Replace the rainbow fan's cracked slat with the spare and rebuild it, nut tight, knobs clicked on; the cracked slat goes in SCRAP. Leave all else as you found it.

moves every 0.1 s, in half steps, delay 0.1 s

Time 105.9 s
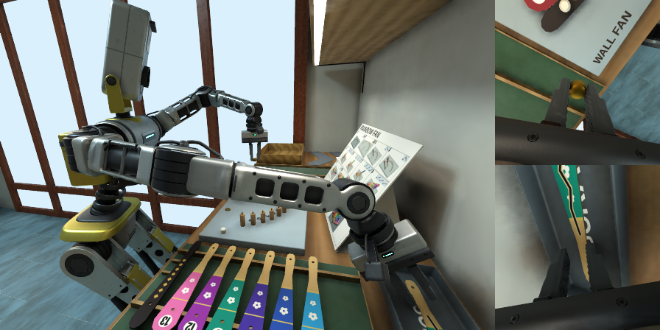C516 R574589328557581485422559520021e471531339 L507571493500600500400500498019e450500535

R435442518504500511500
R410460526504500519500e448448443
R393482533506500526503
R385494534510502529500
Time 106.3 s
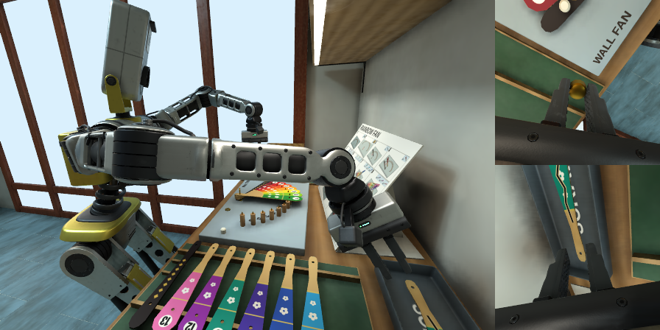C516 R559579333549586487417551521021e460521327 L507571493500600500400500498019e450500535

R382496534508502531500
R382496534508500531500
R384494535508500531500
R384494535508500531500
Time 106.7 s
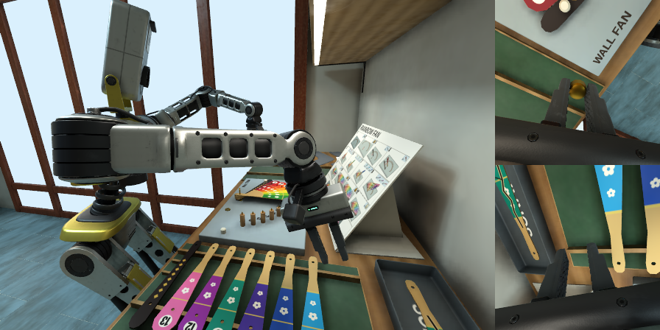C516 R534578340531595492408532525024e449519318 L507571493500600500400500498019e450500535

R382494537508500531500e460496476
R382496537508500531500
R387502535508500531500
R409526527506500524500
